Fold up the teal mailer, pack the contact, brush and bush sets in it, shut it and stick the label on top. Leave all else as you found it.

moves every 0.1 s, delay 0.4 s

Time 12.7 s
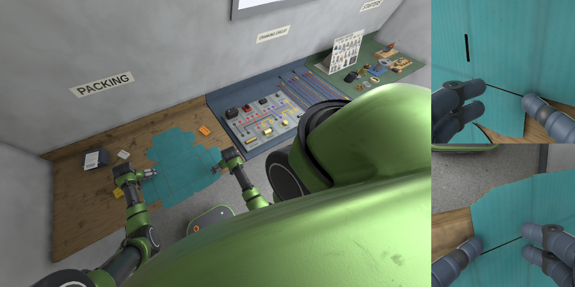C561 R504722325449584483428448455035t500473646i512524646m488524647e552653248 L401722319543584532423553465033t500526645i512476647m488476647e436653234

R437497507496499499500
R433499507496499499500
R432500507496499499500 L501501499t500503501
R432501508496499499500 Lt500504501
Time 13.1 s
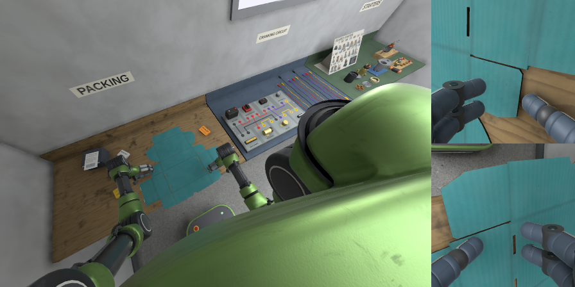C561 R496717327450584481427447456034t500473646i512524646m488524647e552654251 L395722325550582528428557460032t500525645i512476647m488476647e428649245

R435503507496499499500
R447507505497499499500 Lt500505501
R461511502 Lt500506501
R476516499
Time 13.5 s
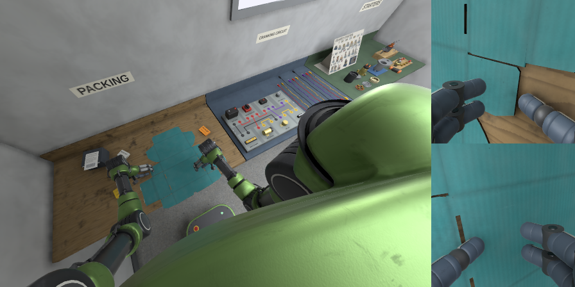C561 R474717330451584477427446458033t500474646i512524646m488524647e545656267 L395723325550582528428557460030t500523645i512476647m488476647e426649246

R487517498499500500500 Lt500507502
R495514498 Lt500508502
Rt500499500
Lt500508502
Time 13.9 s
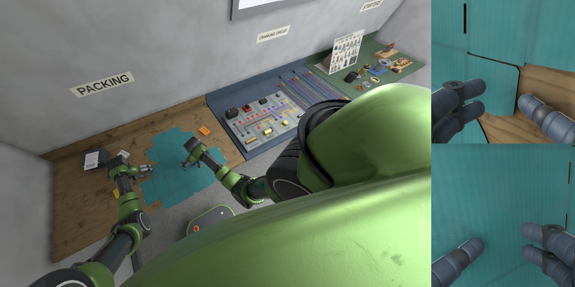C561 R458720331453584474427446459033t500474646i512524646m488524647e534654278 L395723325550582528428557460030t500523645i512476647m488476647e427649246

Rt500494502 L501502499
Rt500493502 Lt500508501
Rt500492503
Rt500491503 L503502500
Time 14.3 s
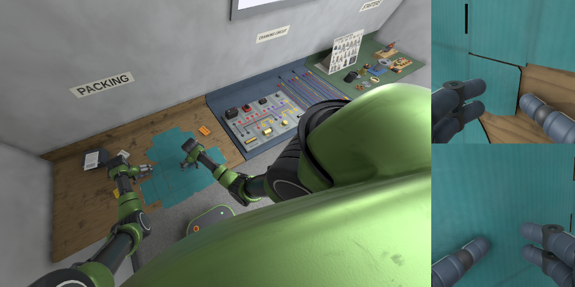C561 R455723332453584474427446459028t500479644i512524646m488524647e530654281 L395723325550582528428557460032t500524645i512476647m488476647e426649246

Rt500490503 L507501502t500509502
Rt500489503 L511500505
R499504498t500488503 L513500506
Rt500488503 L513500506500500499500
Rt500487504 L509499503
Rt500487504 L506497502t500503501
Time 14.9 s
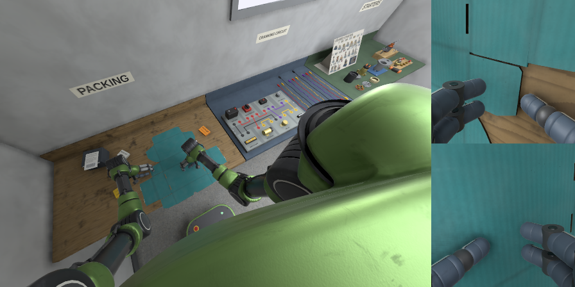C561 R455723332453584474426446459028t500479644i512524646m488524647e530654281 L395722326549582528428557460033t500526645i512476647m488476647e426649246

Rt500486504 L504495500
L504491500t500499500
Rt500485503 L504488500t500497500
L504484502t500495500
